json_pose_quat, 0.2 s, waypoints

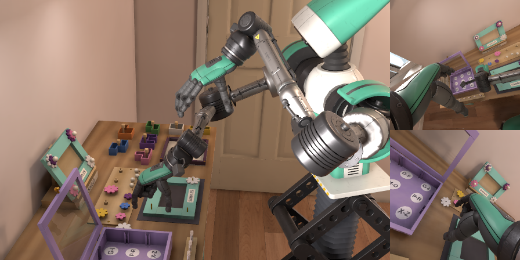R 545 49 874, 2 -1 -100, 96 -28 2, 54, tips 15 -1 124, 15 92 126, 6 44 74, -10 41 66, -21 39 60. L 419 125 1188, 0 0 -100, -100 0 0, 96, tips 15 12 123, 21 -106 124, 4 -106 125, -13 -107 122, -28 -104 102. Camera 616 1190 1617, -15 -90 -41, -99 15 2
{"right": {"position": [0.545, 0.049, 0.874], "rotation": [0.008, 0.801, 0.599, 0.005], "gripper": 0.054, "thumb": [0.015, -0.001, 0.124], "index": [0.015, 0.092, 0.126], "middle": [0.006, 0.044, 0.074], "ring": [-0.010, 0.041, 0.066], "little": [-0.021, 0.039, 0.060]}, "left": {"position": [0.419, 0.125, 1.188], "rotation": [0.001, 0.707, -0.707, 0.001], "gripper": 0.096, "thumb": [0.015, 0.012, 0.123], "index": [0.021, -0.106, 0.124], "middle": [0.004, -0.106, 0.125], "ring": [-0.013, -0.107, 0.122], "little": [-0.028, -0.104, 0.102]}}

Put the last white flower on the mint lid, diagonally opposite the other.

{"right": {"position": [0.554, 0.048, 0.875], "rotation": [0.013, 0.782, 0.623, -0.003], "gripper": 0.040, "thumb": [0.015, 0.011, 0.113], "index": [0.015, 0.084, 0.116], "middle": [0.006, 0.044, 0.073]}}
